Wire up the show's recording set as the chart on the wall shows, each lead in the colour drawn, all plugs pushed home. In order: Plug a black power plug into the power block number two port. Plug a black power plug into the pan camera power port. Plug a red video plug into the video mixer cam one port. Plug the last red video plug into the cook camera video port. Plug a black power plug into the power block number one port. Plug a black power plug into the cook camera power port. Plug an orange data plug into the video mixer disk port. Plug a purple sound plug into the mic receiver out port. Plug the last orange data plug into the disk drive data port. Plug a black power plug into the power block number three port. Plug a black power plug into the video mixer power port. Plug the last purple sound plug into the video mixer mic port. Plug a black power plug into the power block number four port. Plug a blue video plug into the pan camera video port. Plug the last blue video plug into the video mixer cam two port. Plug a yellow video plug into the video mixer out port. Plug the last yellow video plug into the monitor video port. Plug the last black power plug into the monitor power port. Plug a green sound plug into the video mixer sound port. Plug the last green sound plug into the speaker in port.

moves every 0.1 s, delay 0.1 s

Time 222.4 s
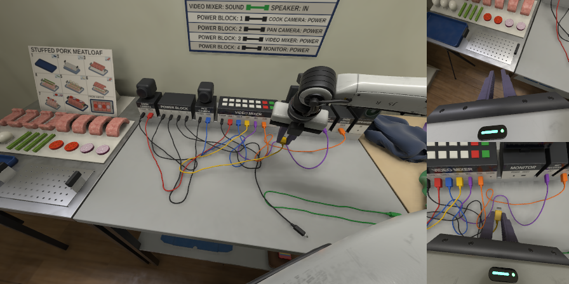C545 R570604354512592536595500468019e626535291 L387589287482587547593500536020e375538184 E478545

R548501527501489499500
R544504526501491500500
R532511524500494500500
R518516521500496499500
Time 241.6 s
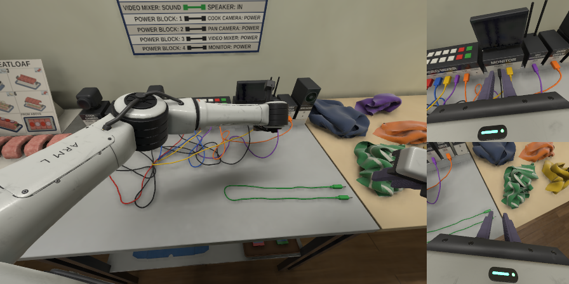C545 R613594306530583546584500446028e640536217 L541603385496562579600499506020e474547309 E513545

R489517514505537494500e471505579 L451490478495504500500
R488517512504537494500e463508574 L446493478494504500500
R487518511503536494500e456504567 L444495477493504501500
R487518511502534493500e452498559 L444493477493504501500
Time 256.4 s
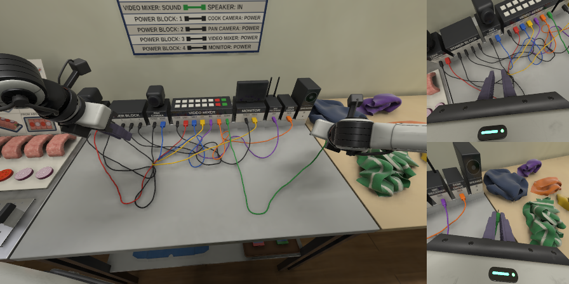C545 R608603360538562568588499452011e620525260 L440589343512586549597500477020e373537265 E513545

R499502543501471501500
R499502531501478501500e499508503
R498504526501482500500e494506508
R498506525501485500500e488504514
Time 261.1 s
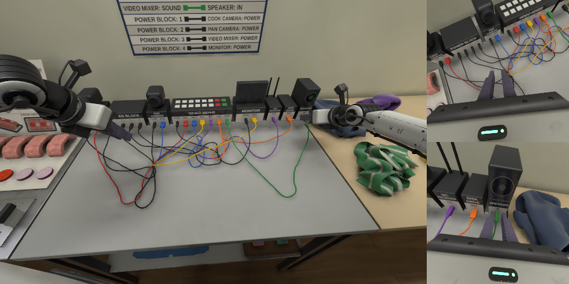C545 R606612396495562579600500506020e609547272 L440589343511586549597500477020e373537265 E513545

R500492495 L502503516501494500500
R500486490 L503505531501489500500
R500479484 L505508545502484500500e522494541
R492478481497500500500 L506508546502483500500
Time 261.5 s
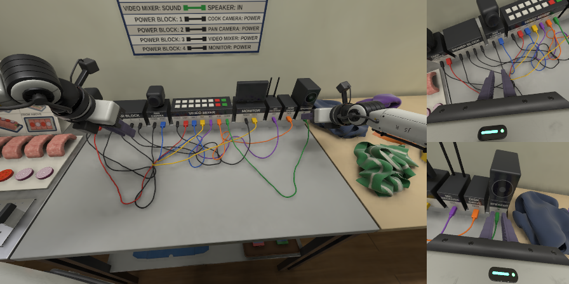C545 R606609394496561579600500506020e612542270 L441590350507586550599500486020e376537272 E513545

R478482480494500500500 L504505537502487500500
R464485481492500500500e499475498 L502504522502492500500
R453488481490500499500 L500501509
R447490482489500499500 L500500502501499500500
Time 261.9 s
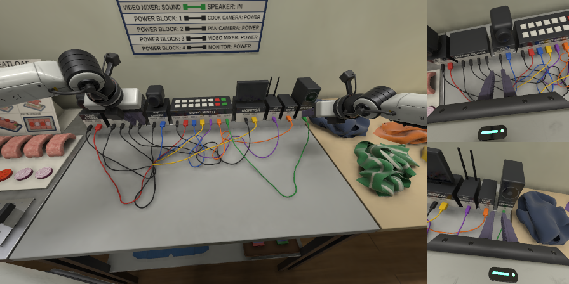C545 R600600387496565576600500506020e615529266 L443593365498585552600500504020e385534285 E513545

R447491483488500499500
R447491483488499499500
R448491483488499499500
R455492485490500500500
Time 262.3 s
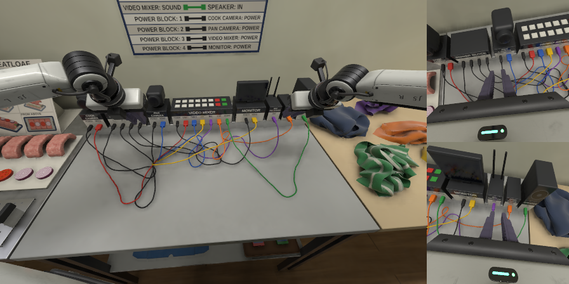C545 R575596378497578562600499506020e607521271 L443593367497585553600500506020e385535286 E513545

R467495489493500500500
R481497493496500500500
R493499497498500500500
hold
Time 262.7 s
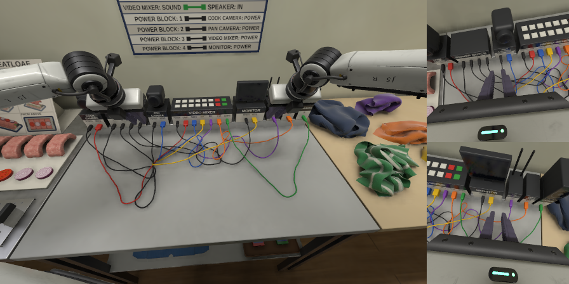C545 R560593373497585553600499506020e599517275 L443593367497585553600500506020e385535286 E513545

hold
hold
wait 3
R499500501
hold
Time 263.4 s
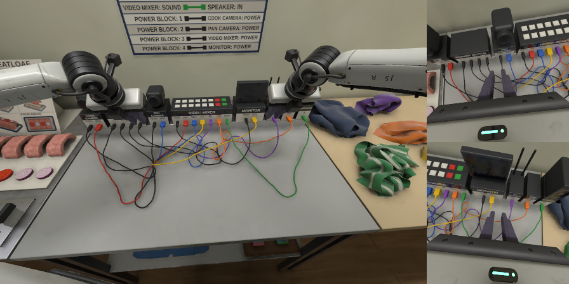C545 R560593373497585553600500506020e599517275 L443593367497585553600500506020e385535286 E513545

hold
hold
hold
hold
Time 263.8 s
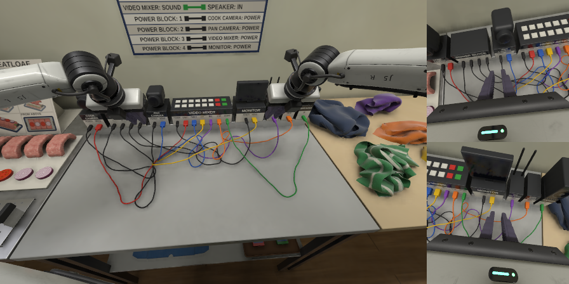C545 R559593373497585553600500506020e599518275 L443593367497585553600500506020e385535286 E513545

hold
hold
hold
hold
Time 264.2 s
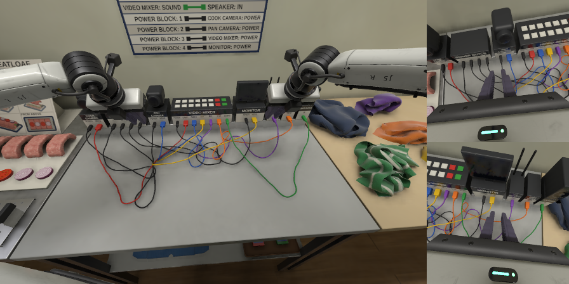C545 R559593373497585553600500506020e599518275 L443593367497585553600500506020e385535286 E513545

done
